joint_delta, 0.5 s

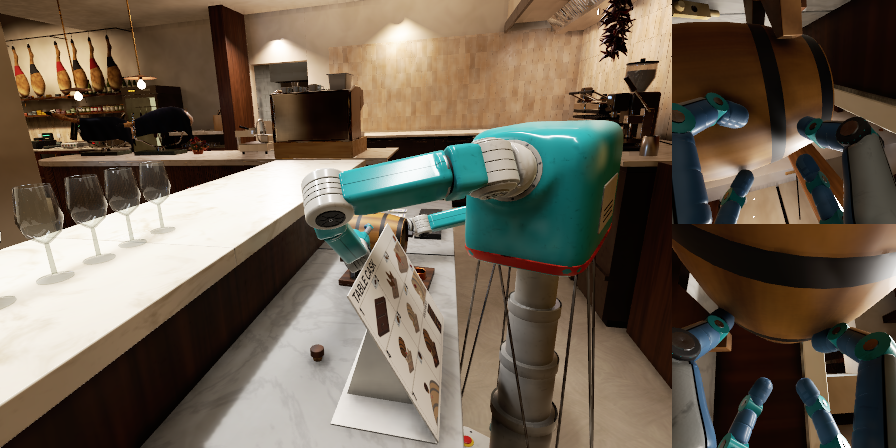R joints 37 28 -50 69 -10 31 99, 563 -44 139, 45 89 8, 60 -37 71, 67, tips 0 -57 123, 37 0 120, 0 24 123, -23 0 124. L joints 68 60 -108 110 -76 -41 102, 492 135 173, 65 -76 -10, 54 54 -64, 56, tips 0 23 123, 42 0 114, 0 -47 123, -24 0 124. Torso joints 504. Base. Camera -232 1028 555, 64 -71 -28, -75 -66 -4

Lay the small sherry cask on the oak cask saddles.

R488491506522503483495485t500506501i512500502m500500500r500500500 L496477509477493501512499i500500503m500500501r499500500
